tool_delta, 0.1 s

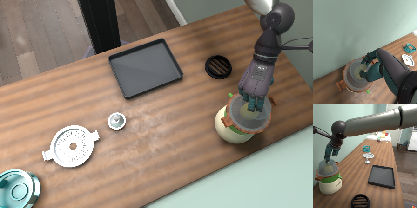R 331 634 270, 30 94 -17, -50 0 -87, 19, tips 15 29 124, 24 63 125, 6 63 124, -9 40 61, -21 40 54. Camera 847, 4 92 38, 100 -5 0

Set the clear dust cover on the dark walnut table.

R503500494500500500485t501511497i499495498m500496499r500500497l500500498
